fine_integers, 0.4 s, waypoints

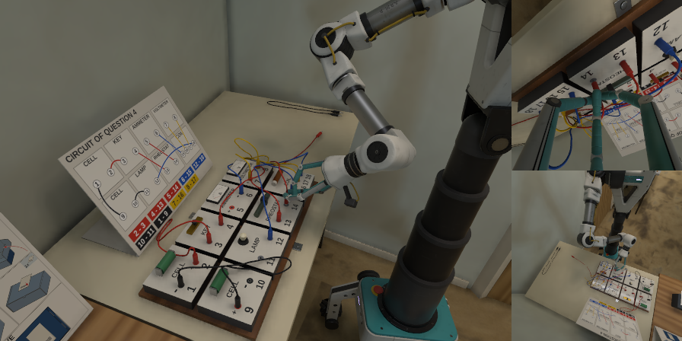R 438 10 85, 69 -26 -67, 72 29 63, 12, tips 0 -1 198, 13 7 197, 18 -10 178. Base. Camera 444 753 711, 9 -79 -60, -99 -12 0
43848,964,8461,14797,17974,3340,1173,0,-138,19786,1271,680,19730,1822,-1045,17841,0,0,0

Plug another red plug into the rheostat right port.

43806,1162,8173,14794,17979,3339,0,0,-152,19746,186,89,19340,1770,-1073,17827,1,-2,0
